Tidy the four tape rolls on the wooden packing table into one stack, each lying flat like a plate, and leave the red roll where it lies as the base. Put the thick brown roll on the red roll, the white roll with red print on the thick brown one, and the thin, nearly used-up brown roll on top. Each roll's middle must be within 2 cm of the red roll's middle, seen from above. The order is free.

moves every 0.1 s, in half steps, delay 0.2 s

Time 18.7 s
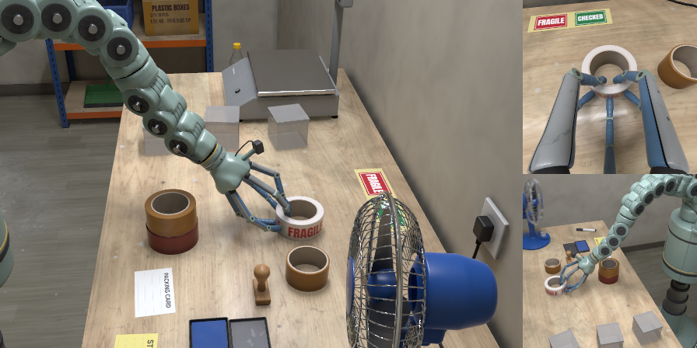C534 R514704515571570498441558443043t500480693i519494692m521529692r484522692l464488692e434603512

Rt500511498
Rt500512498
hold
Rt500513497
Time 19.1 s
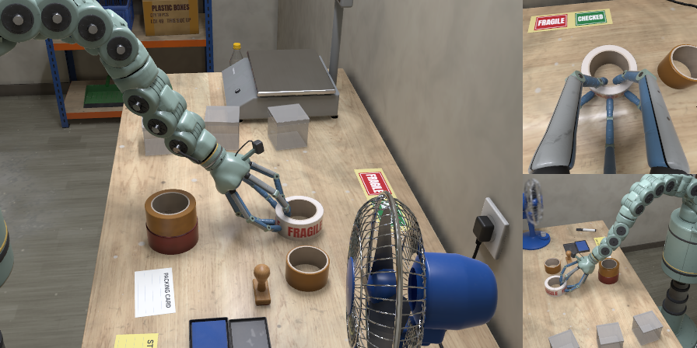C534 R514704515571570498441558443041t500484694i518494691m521529692r483523692l464488692e434603512

Rt500510496i497501499m498497499r502497499l504501499
Rt500513494i491503497m494491498r506492497l510503498
Rt500514494i490503497m493490498r507490497l512504498
Ri491503497m492489497r507490497l513504498
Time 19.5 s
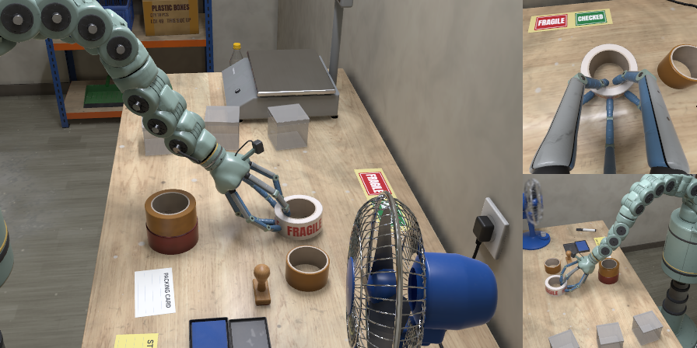C534 R514704515571570498441558443038t500487694i517495691m521529691r484522691l464488691e434603512

Rt500514495i495502498m491487496r508489496l515505497
Rt500513495i496501498m489486496r507490496l517506496
Ri494502498m490487496l516506496
hold
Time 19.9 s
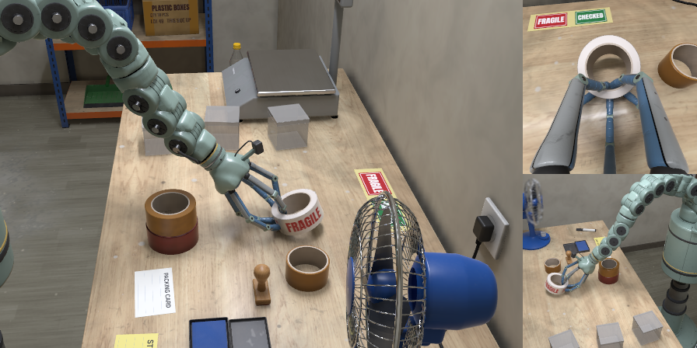C534 R514705515571571498441557443027t500493691i509497689m519526691r488516690l467489691e434603512

hold
R500488500
R500472500
R499446499502506504500
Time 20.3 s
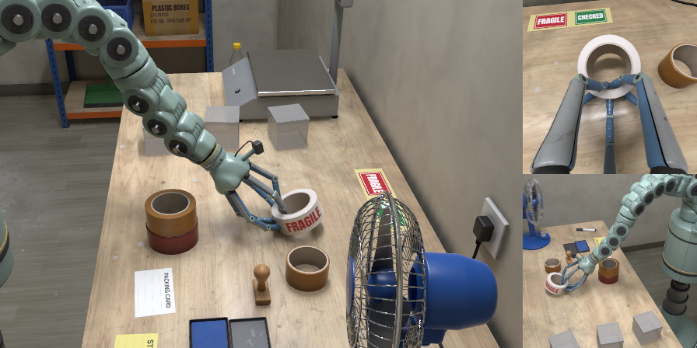C534 R514705515571571498441557443027t500493691i509497689m519526691r488516689l467489691e434603512

R489428498502512510500t500508497i497501499m492489497r502496499l512504497
R480414501503518511500t500509496i496501498m491488496r503495498l513505496
R470414500505520512500i495502497m490487495r504495498l514505495
R456420501505524515500t500510496
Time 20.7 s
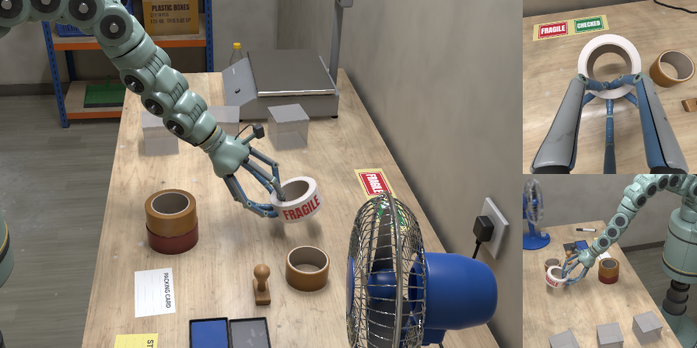C534 R512693514567574495436555447027t500493692i509497689m519526691r488516689l468490691e433593513

R435428498505528518500
R416442497505530524500m491488496l513504496
R403460494505530524500
R398474494505530524500
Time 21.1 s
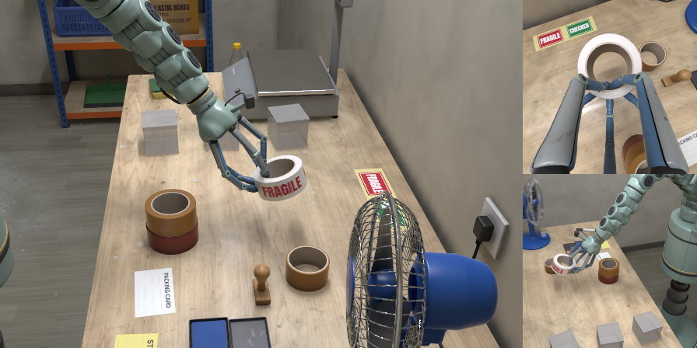C534 R501677513557581487422550463026t500493692i509497688m519526690r489516689l469490690e427574512

R395482494505530524500
R401490494504526522500
R412496490502522518500
R427500494504518514500
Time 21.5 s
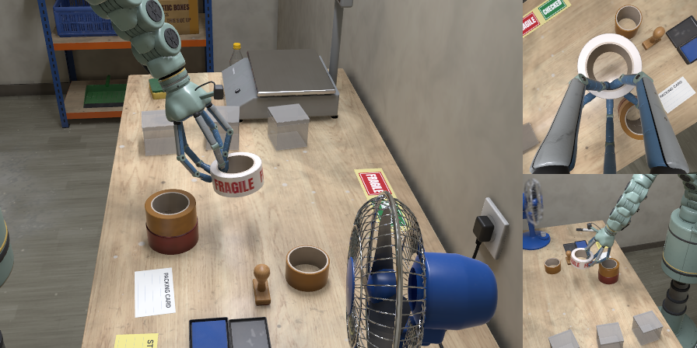C534 R478672512540590482409537483026t500493692i509497688m519526691r489516689l469490690e419563509

R446502494501512511500t500509496m491487495
R470500497499508507500
R487498499500504503500
hold
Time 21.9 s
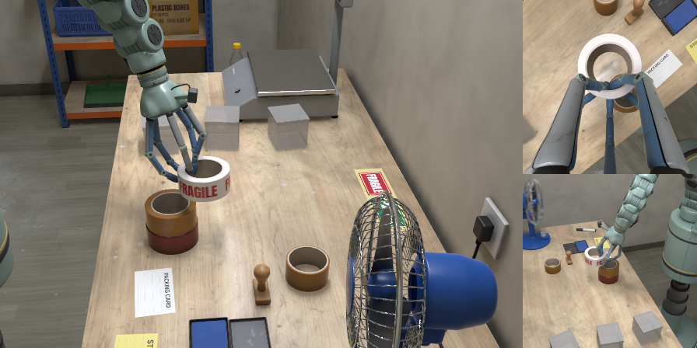C534 R464673511530593480405530493026t500493692i509497688m519526690r489516689l469490690e415559506

hold
hold
R486498501500502500500m491486495r503496498
R467500497503506500500
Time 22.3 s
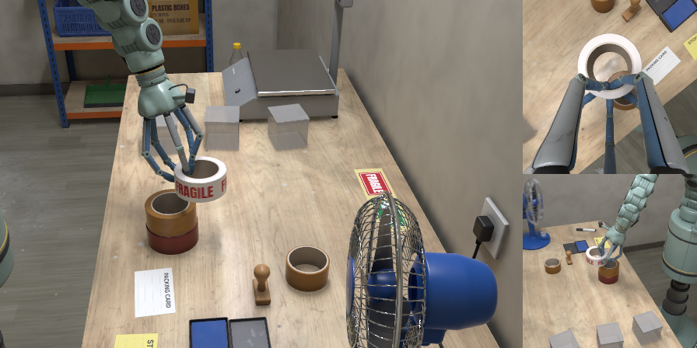C534 R463673511529593480404529494026t500493692i509497688m519526690r489516689l469490690e414558506

R450504496504510501500
R440510495506512503500
R446518494506508503500
R454528494503506503500i495501498m491486495r503496499l513503496
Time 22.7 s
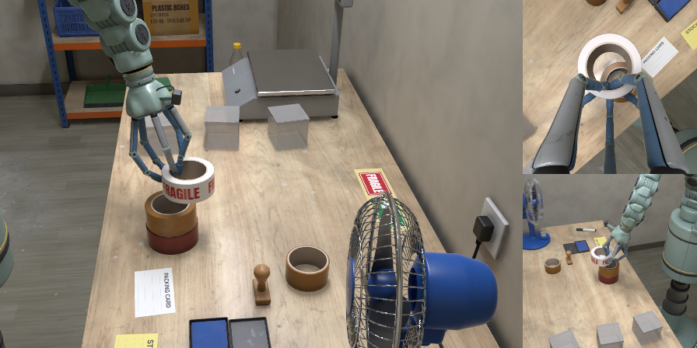C534 R456673511529594481404529500026t500493692i509497688m519526690r489516689l469490690e412556506

R473530497m491486495l513503496
R486528498m491485495r503497499l513503496
R496520499m491485495r503496499l513503497
R500512500t500507497i496501498m493489496r503497499l510502497
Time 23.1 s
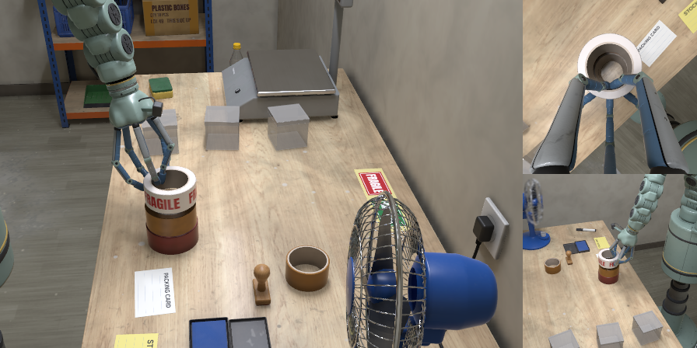C534 R448679510527594482404528504026t500493692i509497688m519526690r489516689l469490690e409557508

R500506500t500502499i499500500m498496499r501499500l503501499
R499504499t500499500i501500500m500501500r500501500l499500500
Rt500499500i501500500m501501500r499501500
R500502500500500500500t500498500i502499500m501502500r499502500l498499500
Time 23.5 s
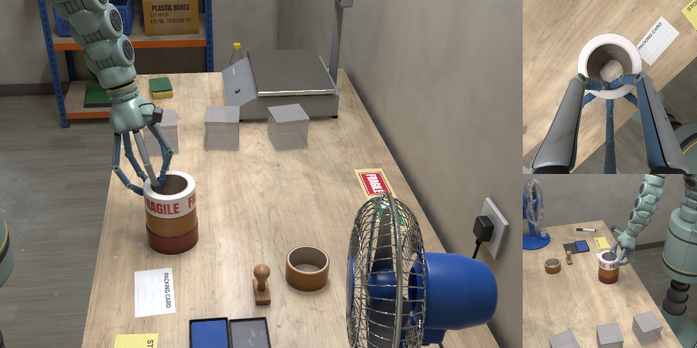C534 R447681510527595482404528504028t500492692i510497689m519526690r488516690l469490690e410559510

Rt500498500i502499500m501502500r498502500l498499500
Rt500493499i507498500m503505500r496505500l494498500
Rt500483500i515495502m507509501r493510501l489496501
Rt500476500i519494502m509513501r490514501l484495501
Rt500477500i520493502m511515501r488516501l482494501
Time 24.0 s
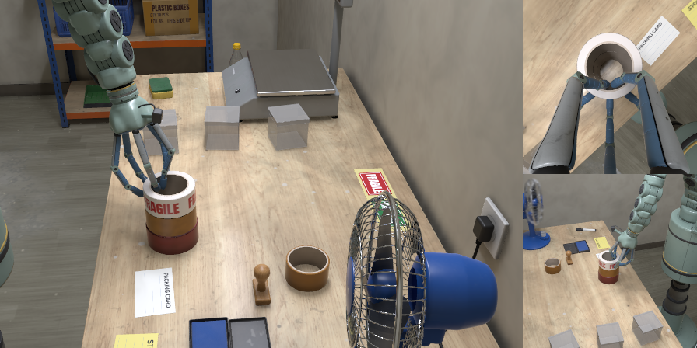C534 R447682510527595482404528504036t500488692i513496689m521529690r486519690l465489690e410559510

Rt500494500i506498501m502503500r497504501l496499501
R499490499t500501500i502499501m499499500r500500501l501500501
R499478499t500503500m497496500r503496500l505502500e491482492
R500460500m498497500r502497500l503501500e485472487
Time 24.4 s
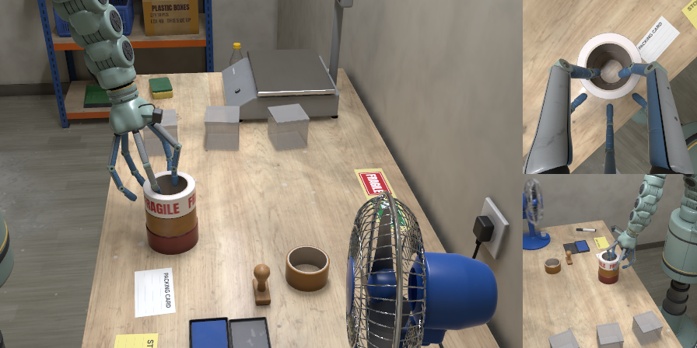C534 R447682510527595482404528504078t500462692i535489691m532544692r474535691l447483691e410559510

R504446501497502497500m498497500r502497500l504501500e482466481
R517442499496502496500m497496500r502497500l504501500e486468482
R534448493494504495500m497496500l504501500e495478490
R556462489490504493500m497496500l504501500e510494504
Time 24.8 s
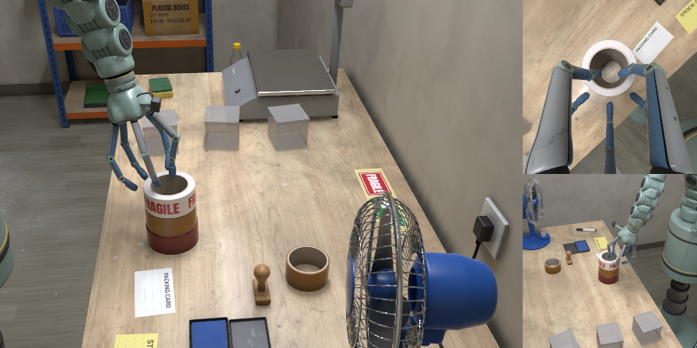C534 R448674510528594482404529504068t500465692i534489692m528539692r478530692l453485692e407554507

R576472485487506491500m497497500l505501500
R590486484485506487500m497497500l505502500
R595498481485508484500m497496500l505502500
R595506481484506482500m497496500l504501500
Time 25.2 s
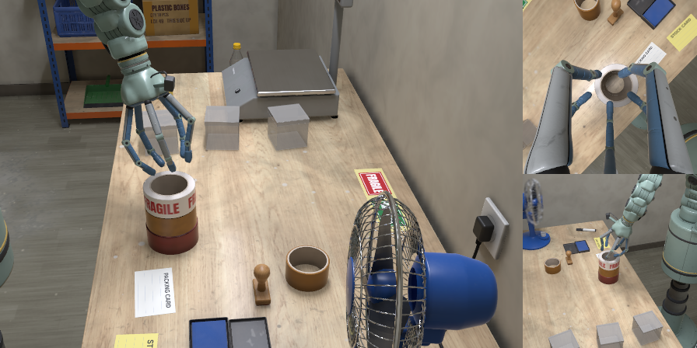C534 R459665507531592475406533505063t500465692i534489692m525534692r479529692l458486692e409552506

R598514481484506482500m497496500l504501500
R597522479482506481500l504501500
R594528479482506481500
R591534480484506482500
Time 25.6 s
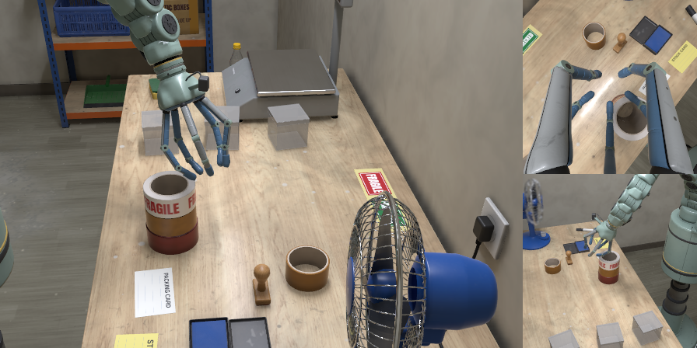C534 R479665501537585463409542506059t500465692i534489692m521530692r479529692l464488692e418560513

R591540480485506481500
R587548478485504481500
R580558477485504484500
R565562478486504485500
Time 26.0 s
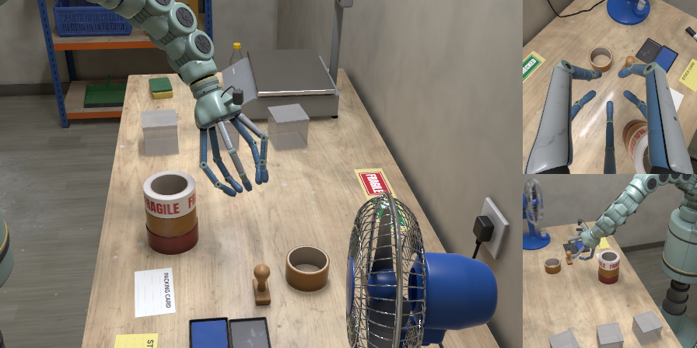C534 R499672495542577452414551507058t500465692i534489692m520528692r479529692l466489692e428577522

R550560480489502485500
R530550484
R518538489
R510522495498498496500
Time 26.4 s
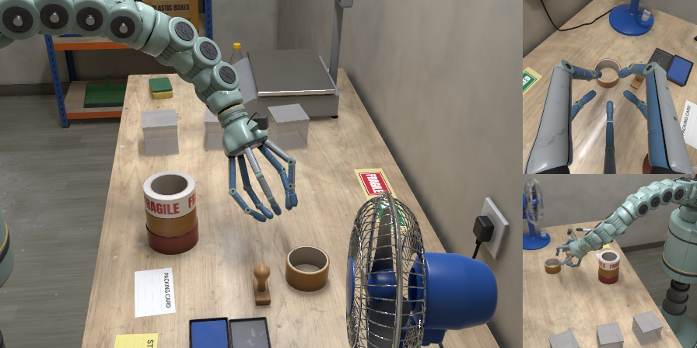C534 R512683490545569443419558505058t500465692i534489692m520528692r479529692l466489692e435599527

hold
hold
R501502501
hold
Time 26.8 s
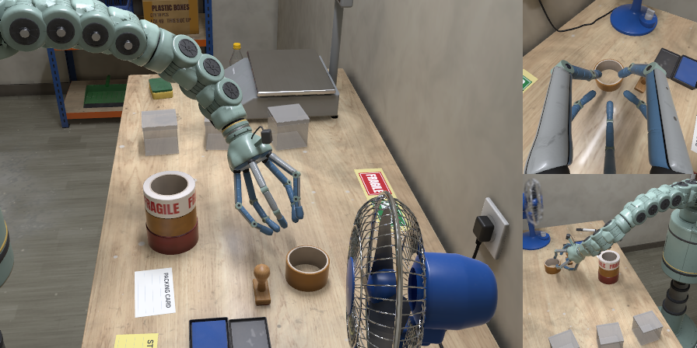C534 R515688488547567442420560504058t500465692i534489692m520528692r479529692l466489692e436605527

R504514496
R509528490
R516544482
R521554476t500502500i498501500m499499500r501499500l502501500
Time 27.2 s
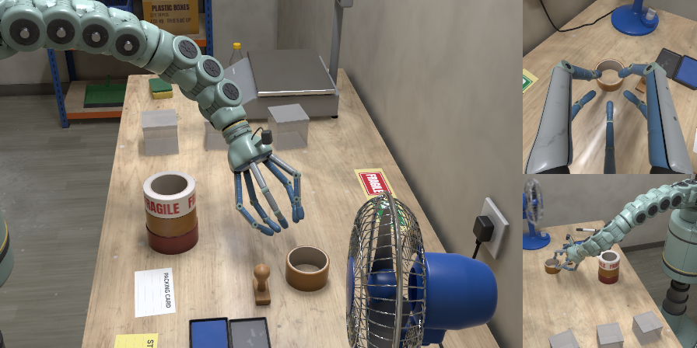C534 R515689488548566442420560504058t500465692i534489692m520528692r479529692l466489692e436606527

R520554475t500506500i495502500m497496500r503496500l506502500
R519542479i495502500m497496500
R512528487t500506500i495502500m497496500r503496500l506502500
R508514491t500506500i495502500m497496500r503496500l506502500
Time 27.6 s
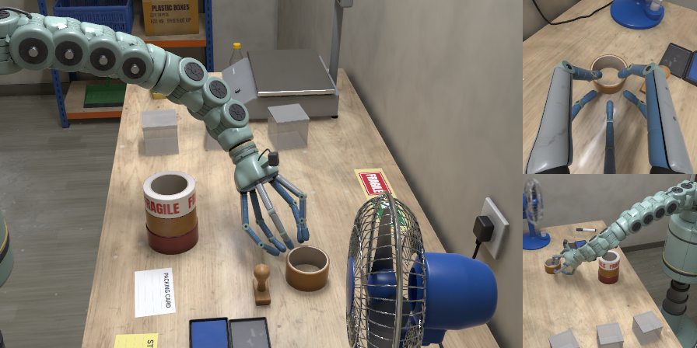C534 R519700483547567442420560504054t500467692i532490692m519527692r480527691l469490692e439618524

R504506498t500506500i495502500m497496500r503496500l506502500
R501504499t500506500i495502500m497496500r503496500l506502500
R500504500t500506500i495502500m497495500r503496500l506502500
R500506500t500501500i495502500m497495500r503496500l501500500
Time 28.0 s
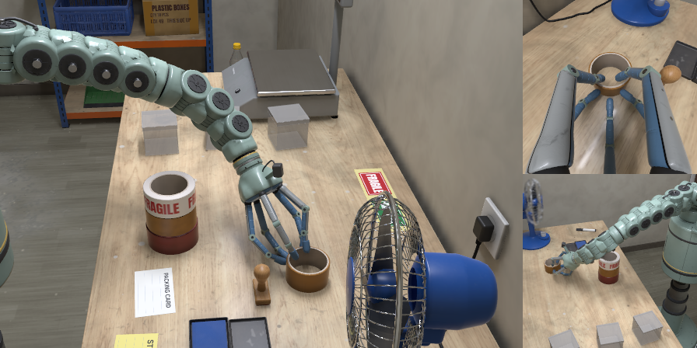C534 R521704481547567442420560504039t500476692i525492692m516521692r484522691l476492692e440623522

Rt500500499i495502500m500500499r503496500
R500508497i494502499r503496500l500500499
R500508500i493502499m501501500r503496500
Ri493502499r503496500
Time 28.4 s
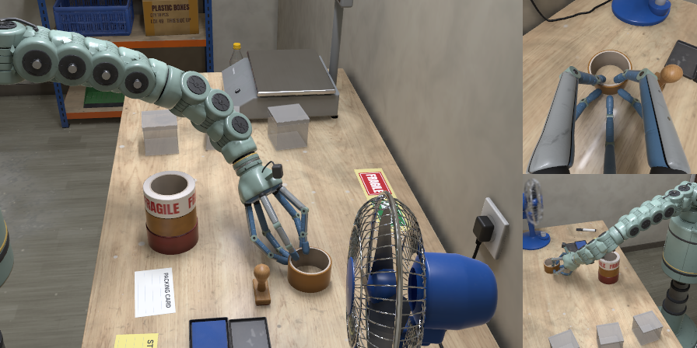C534 R521704482548566443421561504032t500477692i521493692m513518692r488517691l478493692e439623522

Rr503496500
Ri494502499r503496500
Ri493502499r503496500
Rr500499500
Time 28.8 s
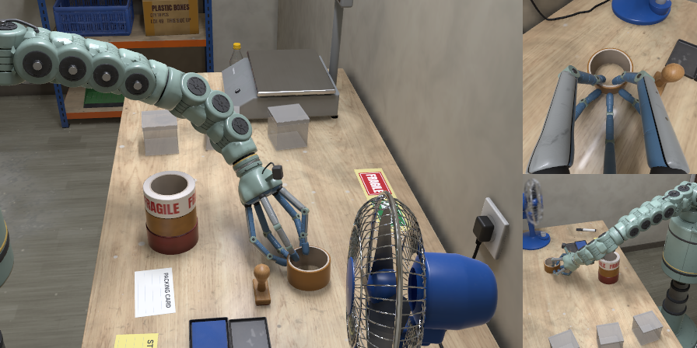C534 R521705482548566443421561504029t500477691i516495692m514520692r491512692l478493692e439624522

Ri494502500
Ri494502500
R500502500i494502500
Ri493502499
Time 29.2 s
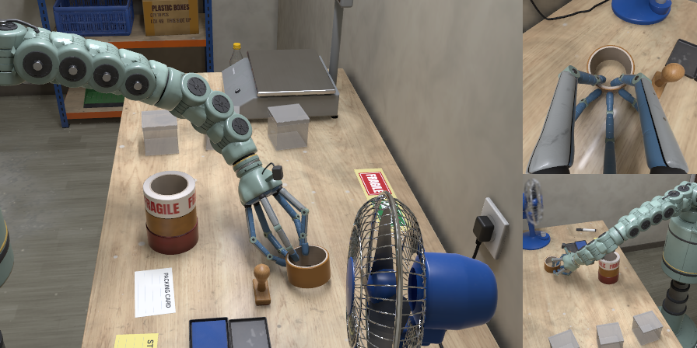C534 R521705482548566443420560504028t500477691i511496692m514520692r492511692l478493692e439624522

Rt500503499i494502497m496495498r504495498l505502498
Rt500508498i489504494m493490496r507490495l511504496
Rt500509497i486504493m491488495r509488494l514505495
Rt500507497i485505492m491488495r508489494l512504496
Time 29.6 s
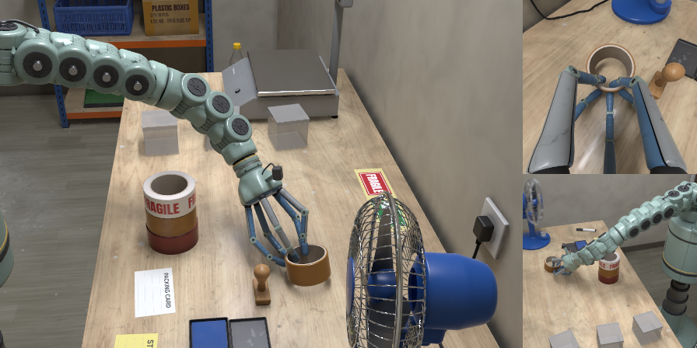C534 R521705482548566443420560504026t500478691i507498693m514519692r493510692l479493691e439625522

Rt500504498i484505492r508489494l510503496
hold
hold
R500486500
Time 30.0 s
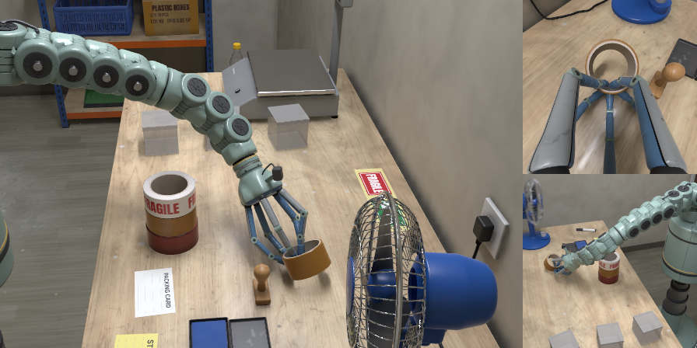C534 R521705481548566443420560504013t500487688i507498692m511515690r496506690l486495689e439625522

R500470500501498501500
R497450500502496504500
R490432499505494507500
R483414501508490512500
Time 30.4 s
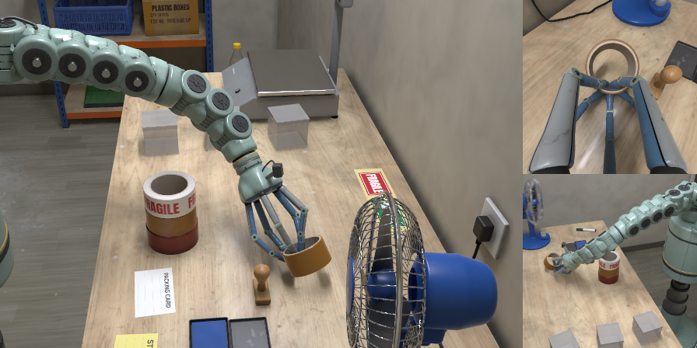C534 R521702482548567443420560503013t500487688i507498692m511515690r496506690l486495689e440621522

R475402504511486518500
R465400506512482519500
R454404510514482521500
R440414513514482523500
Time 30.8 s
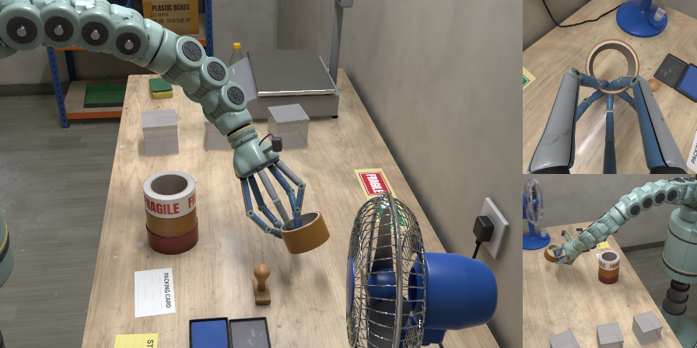C534 R518686483548573450416555500013t500487688i507498692m511515690r496506690l486495689e439597517

R430426515515482525500
R419442521515480525500
R413454524515480525500
R408466527515480525500
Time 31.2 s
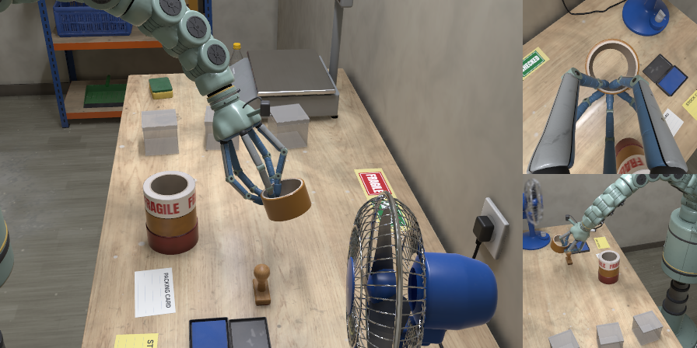C534 R505669487543583465410543491013t500487688i507498692m511515690r496506690l486495689e431571507

R404480529515480525500
R404486529514480523500
R407492529512482522500
R415496526510486519500
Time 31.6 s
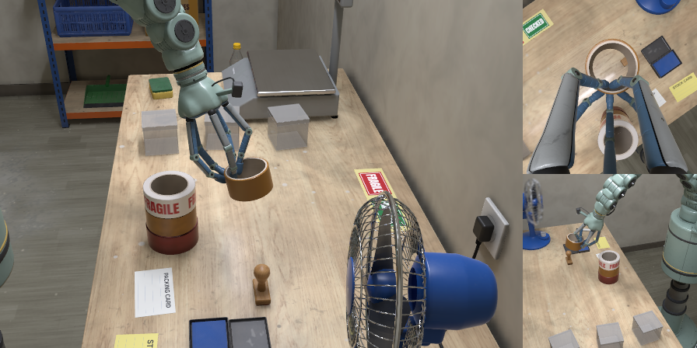C534 R485662493534592480407531481013t500487688i507498692m511515690r496506690l486495689e421555497

R429500522508488515500
R447502517506492511500
R462502512505496510500
R481500507503498506500
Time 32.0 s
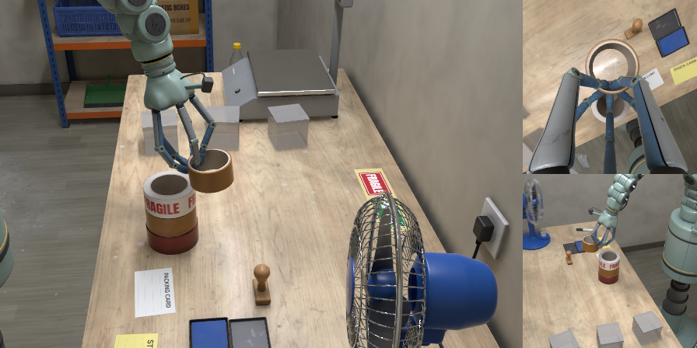C534 R467661500526596489406522472013t500487688i507498692m511515690r496506690l486495689e413549491

hold
hold
hold
R486500504497498503500
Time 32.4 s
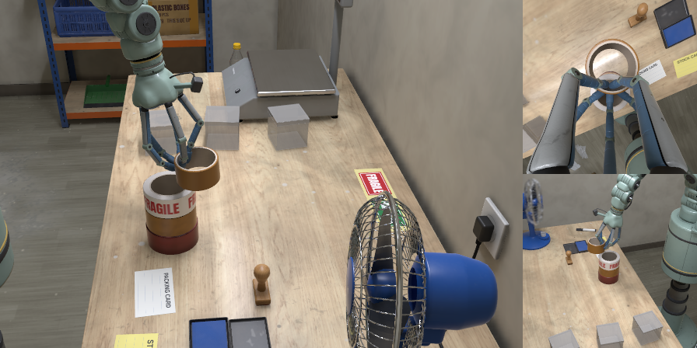C534 R462661502523597492406519471013t500487688i507498692m511515690r496506690l486495689e411549489

R468500509496494504500
R450504517495490506500
R442510520493490507500
R443518521495492506500
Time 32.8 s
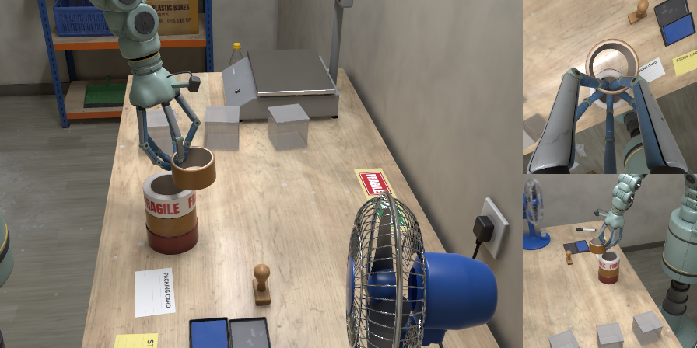C534 R459661502521597491407517468013t500487688i507498692m511515690r496506690l486495689e410548490

R457524518496494504500
R472530510
R488530505
R497520500
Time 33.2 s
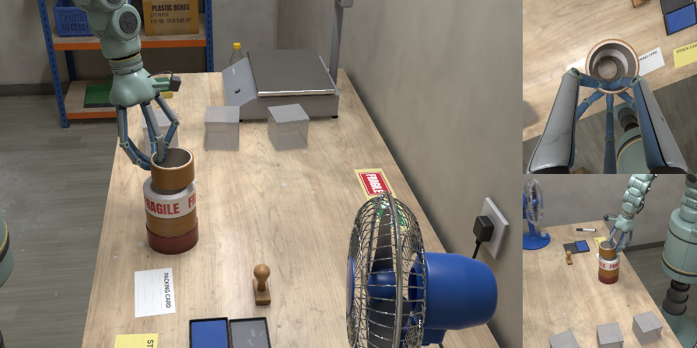C534 R447665506518598488408513462013t500487688i507498692m511515690r496506690l486495688e406547496

R500510500i484505492r507491495l508503497
R500506500t500496501i494502495m497496498r501498498l502501499
Rt500485503i512496499m504506500r491512501l490497502
Rt500479503i525492500m510513501r484521502l481494503
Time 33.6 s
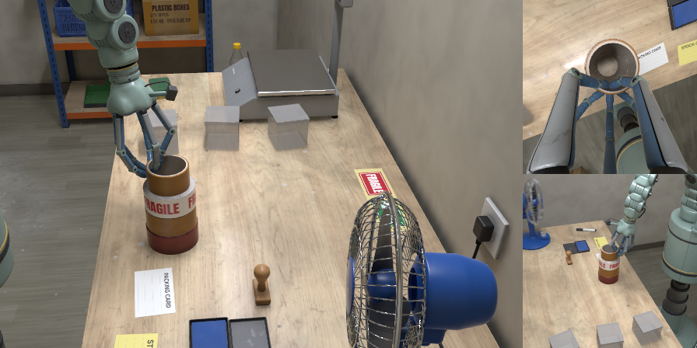C534 R446670507518598488408512462013t500487688i507498692m511515690r496506690l486496688e408550498

Rt500483502i526491501m510514502r485521502l481494503
Rt500492501i516495501
Rr497504500
Rm500501500l499500500
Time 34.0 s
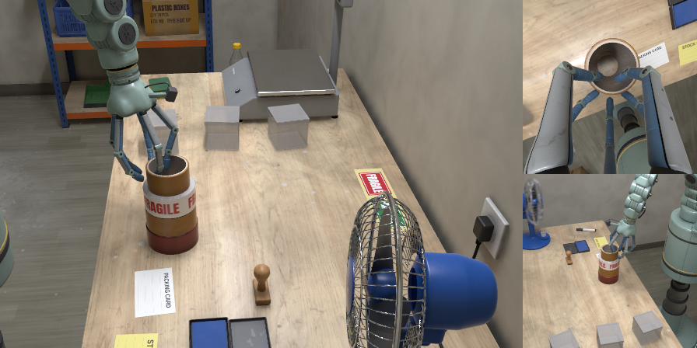C534 R445670507518598488408512462051t500467691i529491691m519526691r482525691l470490691e408550498

hold
R500490500i499500500
R500474500t500497500i502499500m501502500r498503500l497499500e487482499
R499456501500500494500t500491500i508497500m505507500r495507500l492497500e472468499
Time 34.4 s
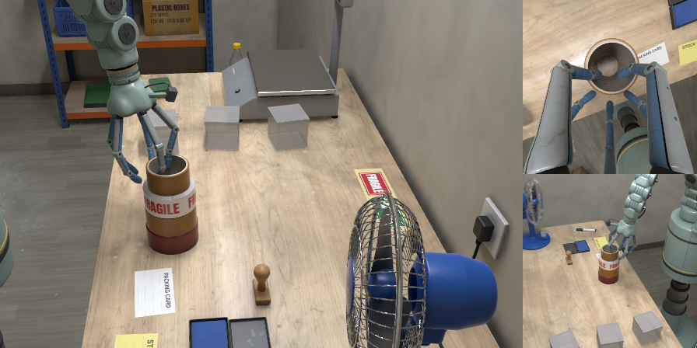C534 R445670507518598488408512462058t500465691i534489691m521529691r479528691l466489691e408550498

R496442502499500489500t500486500i513496500m508511500r492511500l487496500e456458495
R486430504500498482500t500484500i516495500m510513500r490513500l485495500e432446504
R476430503500498476500t500484500i516495500m510514500r490514500l484495500
R471436506500500476500t500488500i513496500m508511500r492511500l487496500
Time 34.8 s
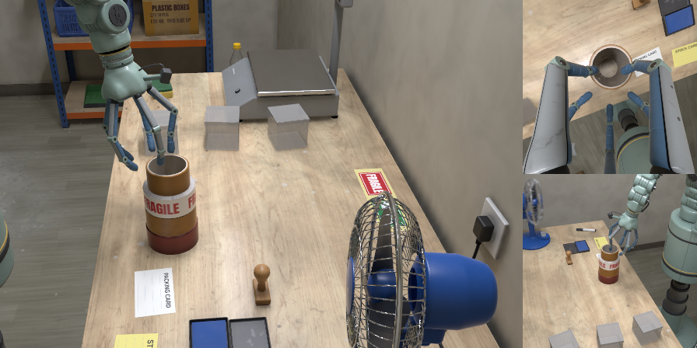C534 R445660507524596489409518462081t500453692i544486691m527538691r473537691l456486692e402544497

R469448504502500480500
R476464505501500487500
R479476503501500493500
R489488503500500497500
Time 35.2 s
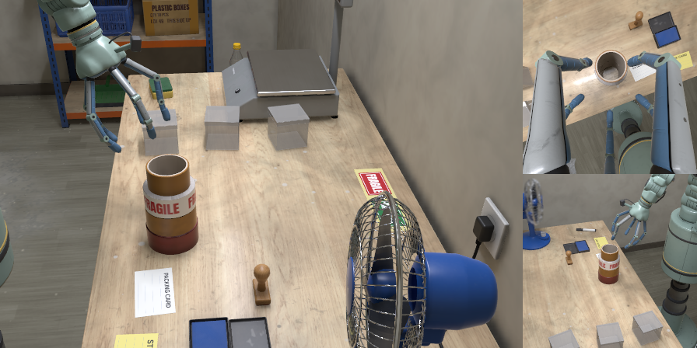C534 R441646508541591489414534461111t500438692i559481691m536550691r464550691l441481692e382534502

hold
hold
hold
hold
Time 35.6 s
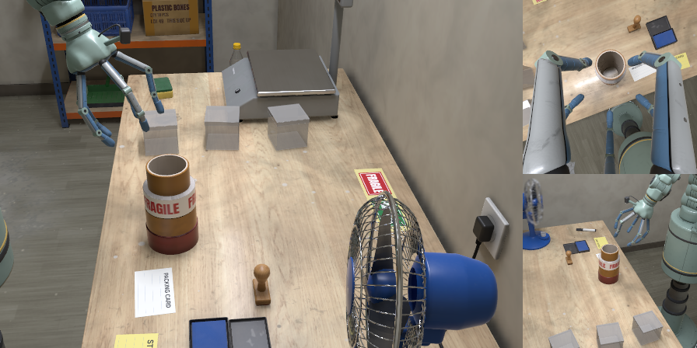C534 R438644509543590489415536461112t500438692i559481691m537550691r463550691l441481692e376532503

hold
hold
hold
hold
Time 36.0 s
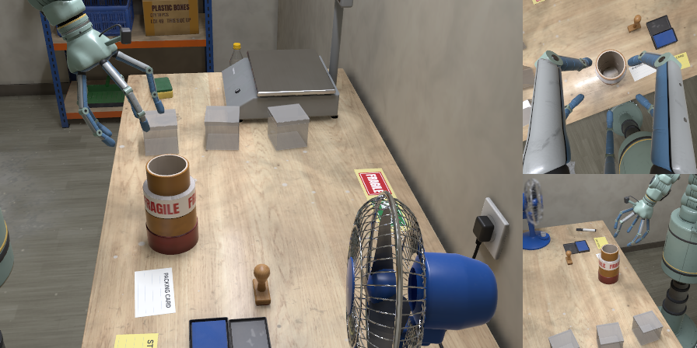C534 R438644509542590489415535461112t500438692i559481691m537550691r463550691l441481692e377532503

hold
hold
hold
hold
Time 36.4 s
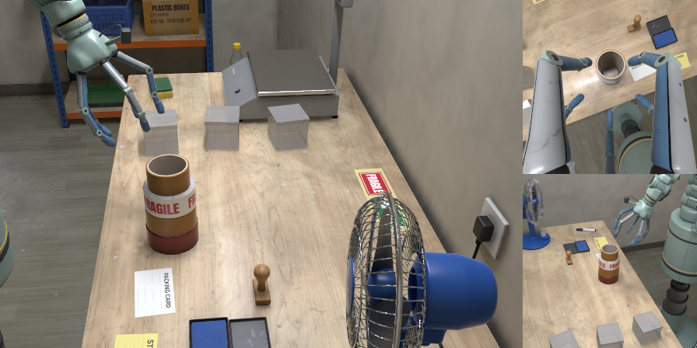C534 R438644509542590489415535461112t500438692i559481691m537550691r463550691l441481692e377532503

hold
hold
hold
hold
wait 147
done
